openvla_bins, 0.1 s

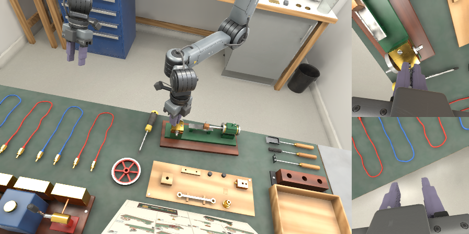R -386 -221 823, -28 84 46, -92 -38 14, 40. L -5 15 815, -13 62 78, -68 51 -52, 8. Base. Camera 768, 13 -60 -79

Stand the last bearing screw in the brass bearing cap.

128 128 128 128 128 128 108 128 128 129 128 128 128 0 128 128 128
